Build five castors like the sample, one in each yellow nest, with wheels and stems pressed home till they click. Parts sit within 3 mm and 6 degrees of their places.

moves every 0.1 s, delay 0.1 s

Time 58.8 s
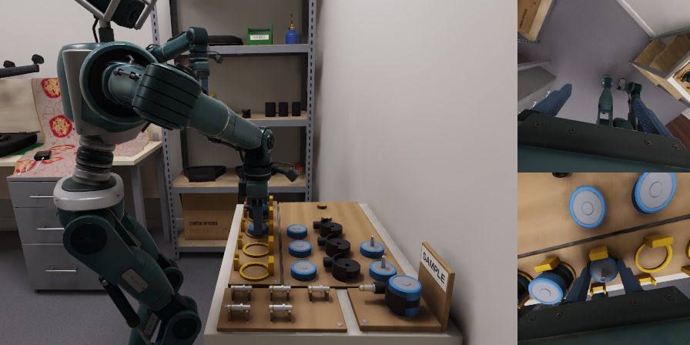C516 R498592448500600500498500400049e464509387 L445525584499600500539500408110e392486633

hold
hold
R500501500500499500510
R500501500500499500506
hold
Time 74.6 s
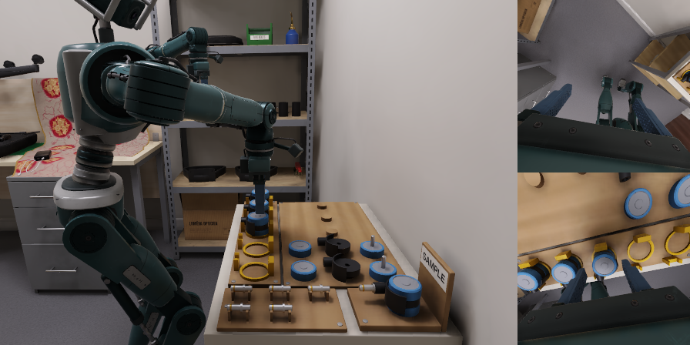C516 R499578448500600499498499400064e461507385 L445525584499600500539500408110e392486633

B498497500
B496492500
R500500500 B493486500
B489480500
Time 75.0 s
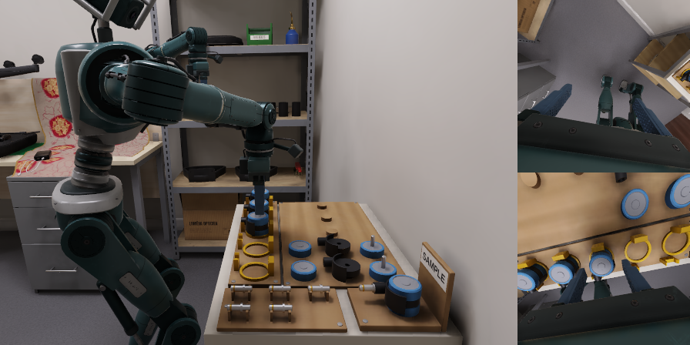C516 R499578445500600499498499400064e461507381 L445525580499600500539500408110e391486629

B487475500
B485471500
B483468501
B482466501
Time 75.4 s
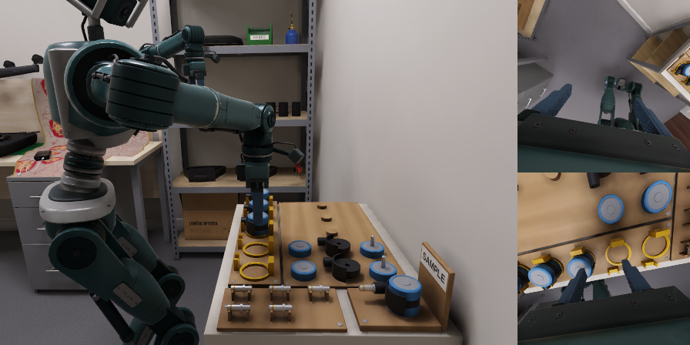C516 R498578433500600499498499400064e460507372 L444525568499600500539500408110e391486620

B481465500
B481465500
B482466500
B483468501
